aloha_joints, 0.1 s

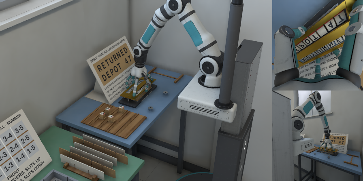R joints 10 33 117 5 27 -12, 538 -70 57, 8 2 -100, 100 -4 7, 104, tips 0 -59 147, 108 -36 133, 34 50 147, -34 50 147, -113 -38 128. Torso joints 754. Base. Camera -392 1678 1220, 41 -76 -51, -88 -47 -1
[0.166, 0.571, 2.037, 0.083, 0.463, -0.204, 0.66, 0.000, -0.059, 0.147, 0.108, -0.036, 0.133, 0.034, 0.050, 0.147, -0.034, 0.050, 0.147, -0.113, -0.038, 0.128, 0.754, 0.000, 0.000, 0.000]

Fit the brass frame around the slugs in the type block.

[0.166, 0.574, 2.035, 0.081, 0.462, -0.203, 0.56, 0.000, -0.035, 0.143, 0.102, -0.033, 0.138, 0.031, 0.027, 0.144, -0.032, 0.028, 0.144, -0.108, -0.035, 0.133, 0.754, 0.000, 0.000, 0.000]
